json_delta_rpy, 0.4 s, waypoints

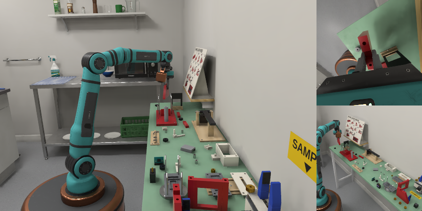R 499 552 138, 0 0 -100, 100 -6 0, 18. Camera 761 -1204 490, -17 95 -26, 98 17 -3

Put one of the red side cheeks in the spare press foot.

{"arm": {"position": {"x": 38.9, "y": -134.1, "z": 85.8}, "rotation": {"roll": 0.2, "pitch": 0.2, "yaw": 7.9}, "grip": 0.00}}
